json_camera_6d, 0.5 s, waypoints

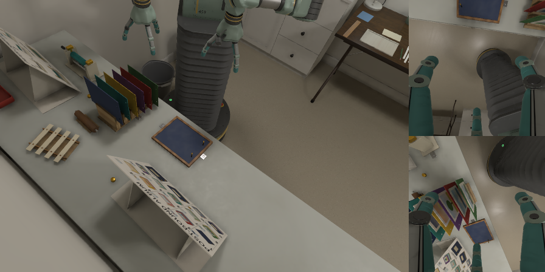R -242 -395 1048, -12 56 82, 99 8 9, 142, tips 0 -82 147, 71 41 147, -71 41 147. L 79 -313 998, -12 55 82, -99 -8 -9, 142, tips 0 82 147, 71 -41 147, -71 -41 147. Base. Camera 968, 12 -56 -82
{"right": {"position": [-0.242, -0.395, 1.048], "rotation": [0.021, -0.827, 0.562, 0.993, 0.085, 0.087], "gripper": 0.142, "thumb": [0.000, -0.082, 0.147], "index": [0.071, 0.041, 0.147], "middle": [-0.071, 0.041, 0.147]}, "left": {"position": [0.079, -0.313, 0.998], "rotation": [-0.020, 0.828, -0.561, -0.992, -0.085, -0.089], "gripper": 0.142, "thumb": [0.000, 0.082, 0.147], "index": [0.071, -0.041, 0.147], "middle": [-0.071, -0.041, 0.147]}, "base": [0.000, 0.000, 0.000]}

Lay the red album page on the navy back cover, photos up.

{"right": {"position": [-0.246, -0.394, 1.050], "rotation": [0.012, -0.829, 0.560, 0.993, 0.076, 0.092], "gripper": 0.128, "thumb": [0.000, -0.070, 0.147], "index": [0.061, 0.035, 0.147], "middle": [-0.061, 0.035, 0.147]}, "left": {"position": [0.072, -0.317, 1.013], "rotation": [-0.007, 0.849, -0.528, -0.994, -0.062, -0.086], "gripper": 0.127, "thumb": [0.000, 0.070, 0.147], "index": [0.060, -0.035, 0.147], "middle": [-0.060, -0.035, 0.147]}, "base": [0.000, 0.000, 0.000]}
